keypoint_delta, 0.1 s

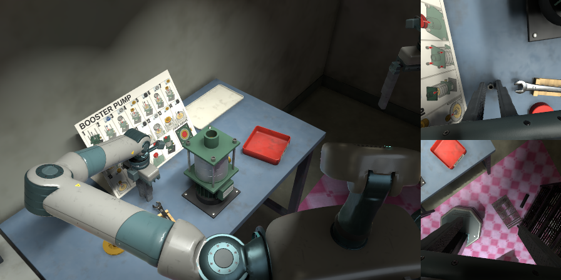R 548 669 854, 0 100 1, 99 0 14, 128. L -225 1075 842, 0 100 0, 76 0 -65, 24. Base. Camera 1088, 0 69 72, 100 0 0

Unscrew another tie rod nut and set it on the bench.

R500500500 L500494500499500499501500501 B500500500
